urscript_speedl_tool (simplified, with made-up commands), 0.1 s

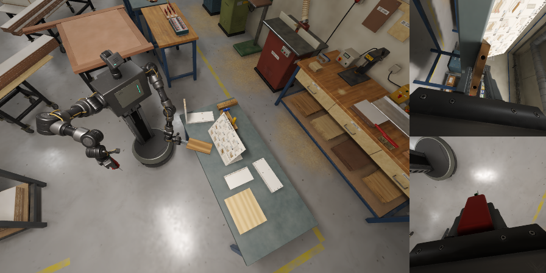R -556 1079 371, 0 100 1, 63 1 -78, 42. L -122 1568 771, 96 0 -27, 0 -100 0, 28. Base. Camera 1575, 3 88 48, 100 -4 0

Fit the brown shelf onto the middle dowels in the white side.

right: speedl(in_tool([0.000, 0.000, 0.000, 0.00, 0.00, 0.00]), a=5)
right: rq_move(180)
left: speedl(in_tool([-0.001, 0.009, 0.075, 0.00, 0.00, 0.00]), a=5)
left: rq_move(191)
set_base([0.000, 0.000, 0.00])
